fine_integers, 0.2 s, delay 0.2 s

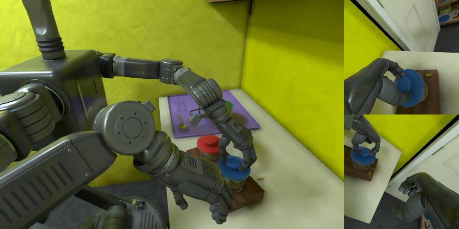R 393 -351 208, -1 0 -100, 100 0 -1, 40, tips 15 19 124, 21 75 125, 5 74 125, -12 74 122, -27 77 109. L 524 -165 122, 0 0 -100, -79 61 0, 38, tips 16 -19 125, 24 -71 126, 7 -72 126, -10 -42 58, -22 -41 52. Base. Camera 364 -582 541, -3 87 -50, 100 -1 -8
39272,-35137,20775,-22127,-22223,38,4005,1506,1936,12415,2109,7457,12545,451,7423,12502,-1205,7438,12171,-2711,7673,10926,52407,-16521,12182,13896,-28135,-11,3754,1628,-1905,12499,2377,-7126,12564,670,-7194,12608,-1028,-4210,5758,-2175,-4114,5216,0,0,0

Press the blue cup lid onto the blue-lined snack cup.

39211,-35129,20804,-22124,-22221,35,4033,1525,1864,12431,2106,7481,12518,454,7427,12498,-1202,7441,12168,-2714,7656,10927,52249,-16496,10909,13894,-28135,-10,2234,1548,-2796,12301,2341,-6690,12506,680,-6799,12508,-1060,-4153,5736,-2138,-4115,5204,-9,-3,1
